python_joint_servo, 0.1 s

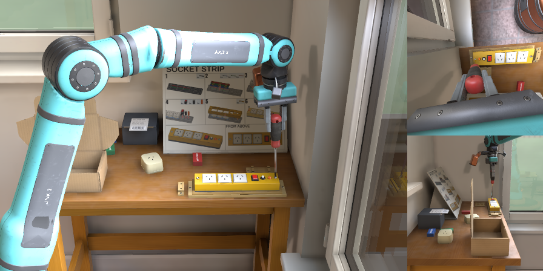R joints 18 16 85 -4 77 -67, 782 -256 216, 1 -8 -100, -77 64 -6, 31. Base. Camera -410 -989 918, 68 57 -47, 64 -77 0
arm.servo_j([0.320, 0.276, 1.481, -0.074, 1.345, -1.177])
arm.gripper.move(0.031)
base.move(0.000, 0.000, 0.000)

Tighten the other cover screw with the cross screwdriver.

arm.servo_j([0.320, 0.265, 1.487, -0.077, 1.326, -1.708])
arm.gripper.move(0.022)
